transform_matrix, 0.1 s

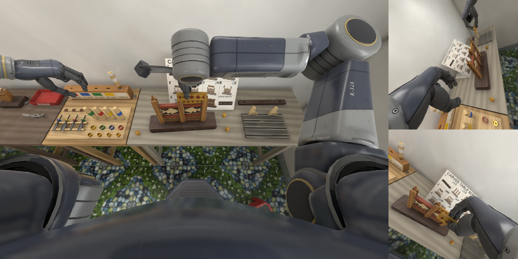R 426 27 356, 0 -1 -100, 100 5 0, 3, tips 15 38 124, 24 56 125, 6 56 126, -10 42 56, -22 42 51. L 442 423 357, 12 -17 -98, -55 81 -21, 30, tips 15 -25 124, 24 -69 125, 6 -70 126, -10 -40 66, -22 -39 60. Base. Head 0 62. Camera 98 2 706, 47 0 -88, 0 -100 0
right matrix: -0.047 0.999 -0.001 0.426 0.999 0.047 -0.006 0.027 -0.005 -0.001 -1.000 0.356; gripper: 0.003; thumb: 0.015 0.038 0.124; index: 0.024 0.056 0.125; middle: 0.006 0.056 0.126; ring: -0.010 0.042 0.056; little: -0.022 0.042 0.051
left matrix: -0.830 -0.545 0.119 0.442 -0.558 0.811 -0.175 0.423 -0.001 -0.211 -0.977 0.357; gripper: 0.030; thumb: 0.015 -0.025 0.124; index: 0.024 -0.069 0.125; middle: 0.006 -0.070 0.126; ring: -0.010 -0.040 0.066; little: -0.022 -0.039 0.060
base: 0.000 0.000 0.000
head: 0.000 1.083

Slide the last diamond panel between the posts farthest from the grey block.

right matrix: -0.052 0.999 0.003 0.447 0.999 0.052 -0.002 0.067 -0.002 0.003 -1.000 0.354; gripper: 0.000; thumb: 0.016 0.053 0.119; index: 0.023 0.050 0.123; middle: 0.006 0.048 0.122; ring: -0.010 0.042 0.057
left matrix: -0.830 -0.546 0.119 0.442 -0.558 0.811 -0.174 0.423 -0.001 -0.211 -0.978 0.357; thumb: 0.015 -0.024 0.124; index: 0.024 -0.070 0.125; ring: -0.010 -0.040 0.065; little: -0.021 -0.039 0.060
